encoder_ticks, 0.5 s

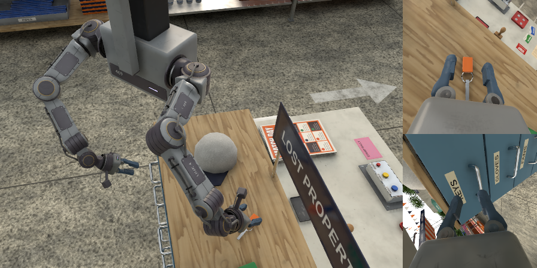R joints 73 7 52 79 17 -40 127, 224 53 903, -60 59 -54, 39 -37 -84, 29. L joints 96 14 -52 79 -20 -60 -40, 203 545 1020, -77 20 -60, 25 97 0, 48. Torso joints 619. Base. Camera 746 740 1985, -56 -39 -73, -58 82 0
2874,2130,2644,2943,2243,1595,3488,29,3141,2205,1454,2942,1818,1362,1589,48,619,0,0,2048

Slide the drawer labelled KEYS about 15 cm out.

2738,2062,2606,2852,2205,1655,3446,29,3141,2206,1454,2941,1818,1361,1589,48,619,0,0,2048
